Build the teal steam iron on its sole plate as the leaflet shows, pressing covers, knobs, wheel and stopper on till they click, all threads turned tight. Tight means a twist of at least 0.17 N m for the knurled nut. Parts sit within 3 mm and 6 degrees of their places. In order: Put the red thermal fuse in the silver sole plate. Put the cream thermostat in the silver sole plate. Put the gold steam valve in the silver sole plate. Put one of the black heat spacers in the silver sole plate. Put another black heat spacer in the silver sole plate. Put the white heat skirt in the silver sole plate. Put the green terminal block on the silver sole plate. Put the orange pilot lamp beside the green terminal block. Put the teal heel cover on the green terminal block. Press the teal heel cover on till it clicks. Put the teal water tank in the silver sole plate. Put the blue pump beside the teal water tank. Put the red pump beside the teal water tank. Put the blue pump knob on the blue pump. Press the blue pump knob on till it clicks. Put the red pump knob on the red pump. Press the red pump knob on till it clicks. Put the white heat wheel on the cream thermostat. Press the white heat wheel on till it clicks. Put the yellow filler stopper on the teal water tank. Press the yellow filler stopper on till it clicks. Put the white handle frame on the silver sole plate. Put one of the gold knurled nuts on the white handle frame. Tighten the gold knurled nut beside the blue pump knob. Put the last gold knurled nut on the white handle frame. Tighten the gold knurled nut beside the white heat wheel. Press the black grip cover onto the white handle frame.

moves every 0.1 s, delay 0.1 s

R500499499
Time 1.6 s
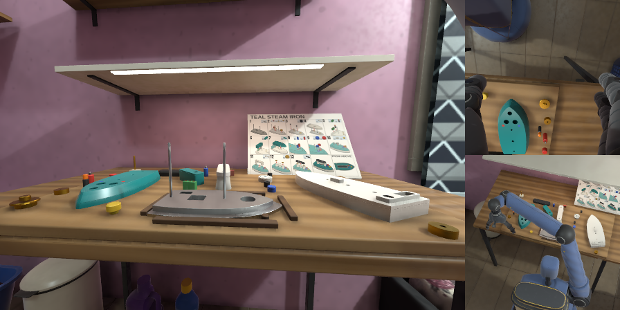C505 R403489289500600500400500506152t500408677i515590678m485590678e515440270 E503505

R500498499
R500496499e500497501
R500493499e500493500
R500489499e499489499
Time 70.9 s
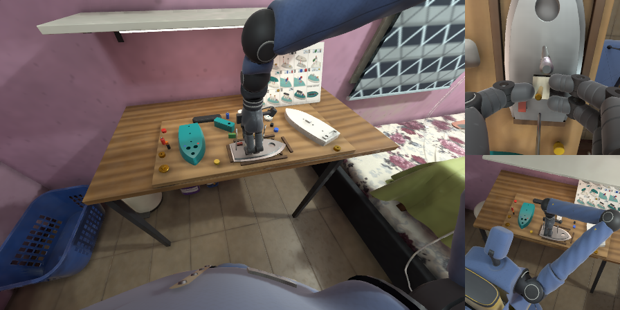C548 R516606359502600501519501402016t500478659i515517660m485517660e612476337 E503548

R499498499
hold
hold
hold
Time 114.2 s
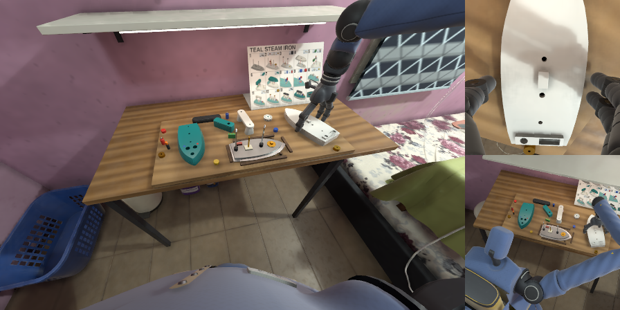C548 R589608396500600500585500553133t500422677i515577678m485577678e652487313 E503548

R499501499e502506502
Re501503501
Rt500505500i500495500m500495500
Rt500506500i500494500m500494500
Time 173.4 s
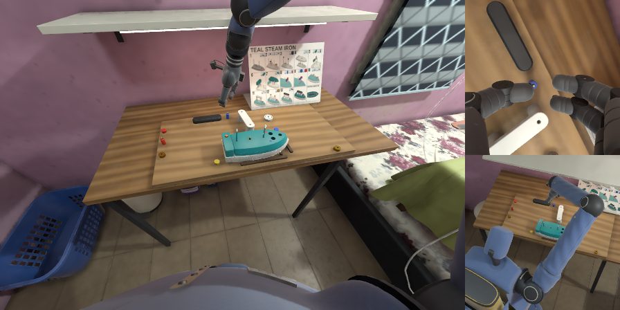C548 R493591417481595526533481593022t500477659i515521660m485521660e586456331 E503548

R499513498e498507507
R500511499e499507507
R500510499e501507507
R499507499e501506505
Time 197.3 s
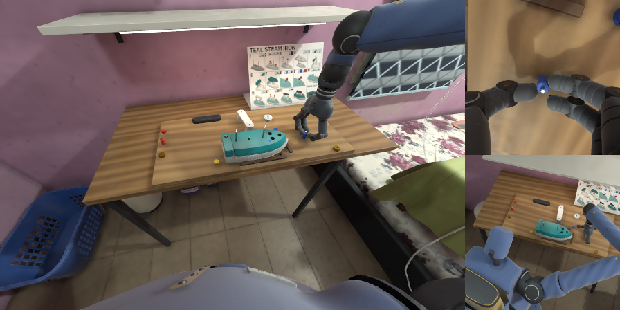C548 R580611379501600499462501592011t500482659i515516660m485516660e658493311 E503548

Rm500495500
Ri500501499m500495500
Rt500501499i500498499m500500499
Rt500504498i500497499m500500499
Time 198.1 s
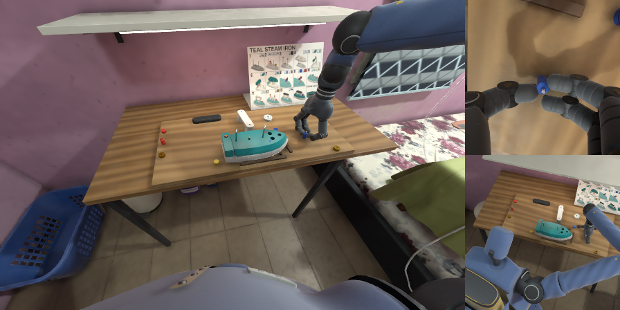C548 R580611379501600499462501592006t500484658i515515660m485509659e658493311 E503548

R499494499i500494498
R499489499t500504498
R499485500
R499489500
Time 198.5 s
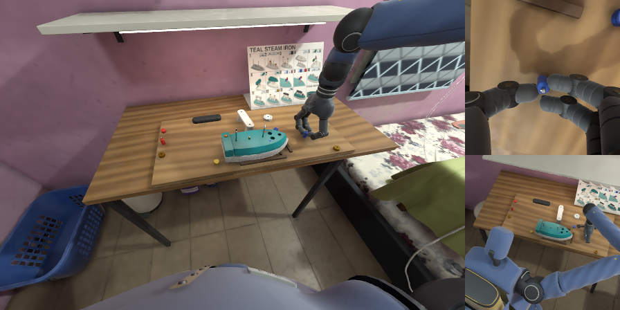C548 R580608379501600499462501592005t500484658i515515661m485507658e657491309 E503548

R499495499
hold
hold
R496484498
R490469495501500500500t500505498i500493497m500499500e497487493
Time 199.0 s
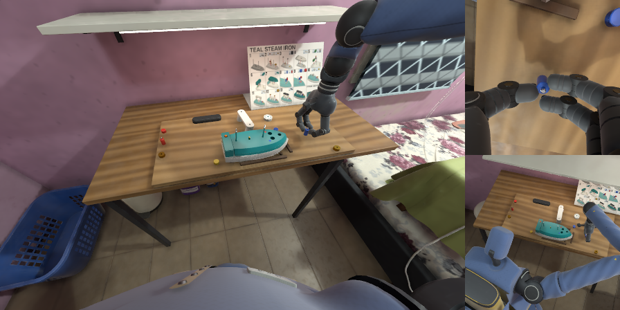C548 R580606379501600499462501592005t500484658i515515661m485507658e657490309 E503548

R474464488501500501500e492482495
R457470480501500501500e487482502
R445479476501500502500e483485509
R440487473502500502500e480488513
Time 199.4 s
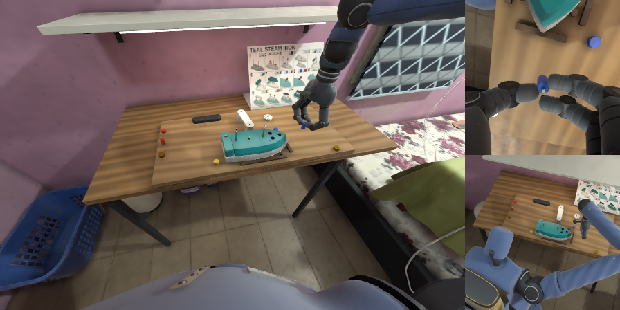C548 R567593373500600501462499592004t500484659i515515661m485506658e651481309 E503548

R441493473501500502500e479490516
R446495475501500503500e479492516
R459500481e485497514
R475505488500500502500e492503510
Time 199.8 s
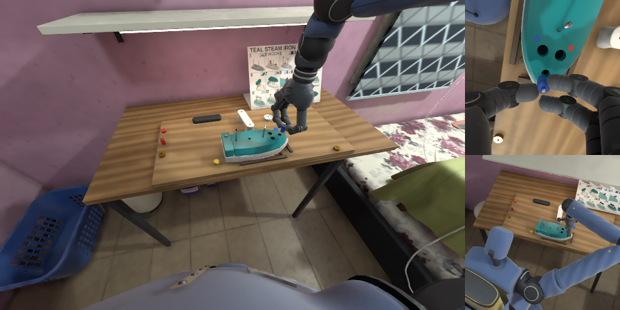C548 R546590364498600504462496592004t500484659i515515661m485506658e643477314 E503548

R489505495
R496501498
hold
hold
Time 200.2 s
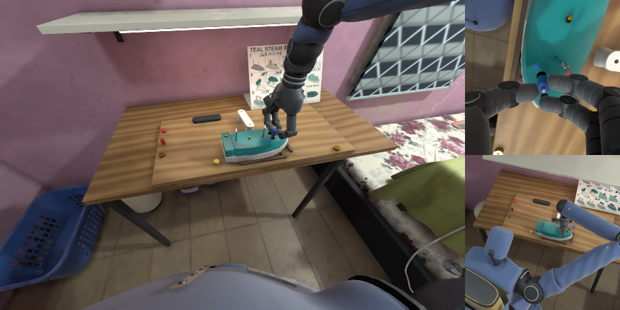C548 R540591361497600504462495592004t500484659i515515661m485506658e640477317 E503548

R498499499
hold
R498499499
hold
hold
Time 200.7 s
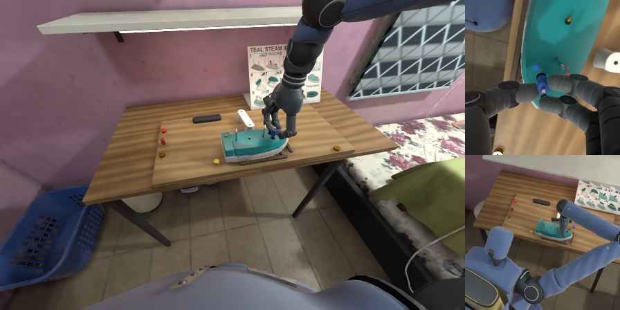C548 R539591361496600504462495592004t500484659i515515661m485506658e640477317 E503548

hold
R500503499501500500500t500504499i500492496
R500507499501500499500
R500506499
hold
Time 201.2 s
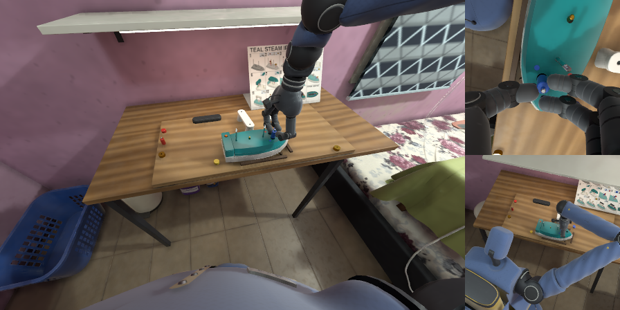C548 R540594361497600505462495592004t500484659i515515661m485506658e640478318 E503548

hold
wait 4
R500498499
hold
hold
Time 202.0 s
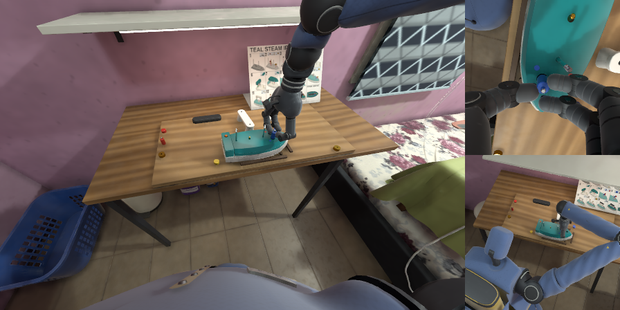C548 R540594361497600505462495592004t500484659i515515661m485506658e640478318 E503548

hold
R498500499501500500500
R498501499
R498504499
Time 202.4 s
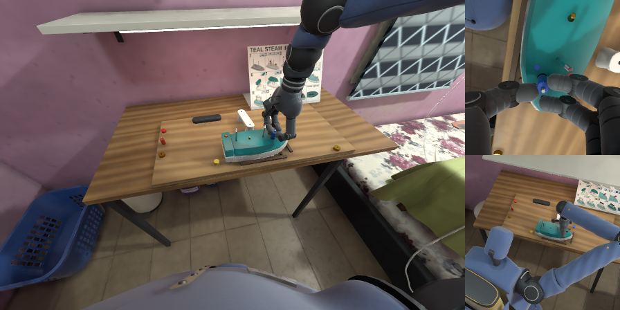C548 R540594361497600505462494592004t500484659i515515661m485506658e640478318 E503548

R499506499
R499507499
R499506499
R499504499
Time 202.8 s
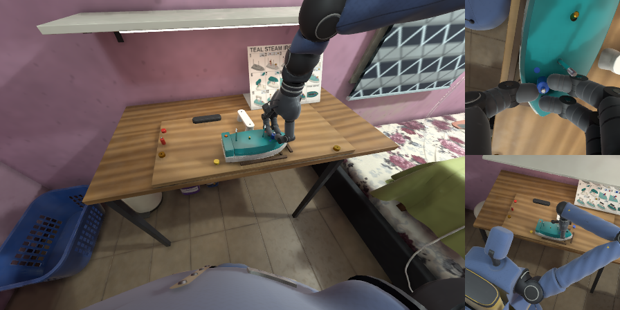C548 R540597361497600505462494592004t500484659i515515661m485506658e640480320 E503548

hold
R499499499
hold
hold
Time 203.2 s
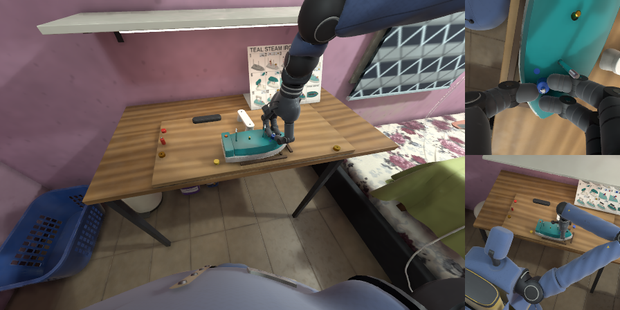C548 R540598361497600505462494592004t500484659i515515661m485506658e640480320 E503548

Rt500503499i500494497
Rt500501500i500498499
Rt500499500i500501500m500501500
Rt500498500i500502500m500503500
Rt500496500i500503500m500504500
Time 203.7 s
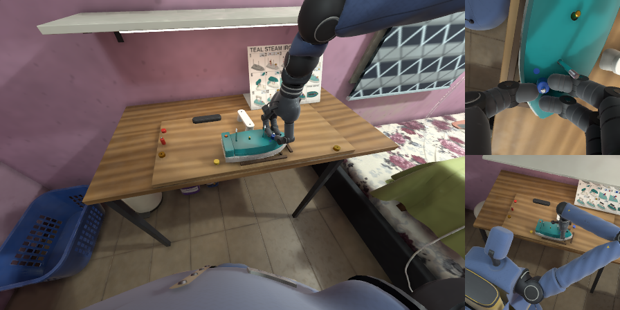C548 R540598361497600505462494592005t500483659i515516661m485506658e640480320 E503548

Rt500495500i500504500m500505500
Rt500494500i500505499m500510501
Rt500495499i500502499
Rm500507501
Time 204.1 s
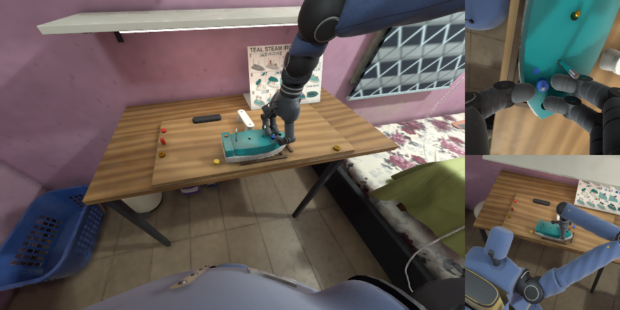C548 R540598361497600505462494592017t500478659i515520661m485514659e640480320 E503548

Rt500498500i500499500m500504501
Rt500500501
Rt500502501
Rt500503501
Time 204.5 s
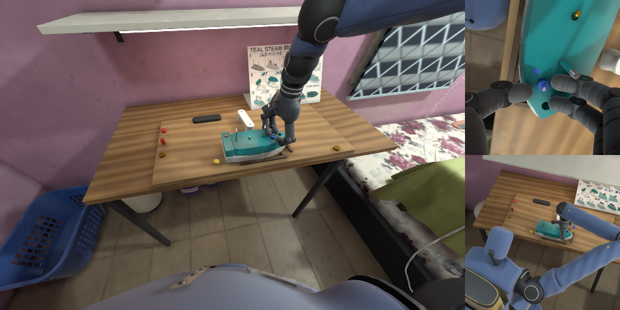C548 R540598361497600505462494592021t500476659i515520660m485519660e640480320 E503548

Rt500503500
hold
R499497499t500502500
R499486499e500492494
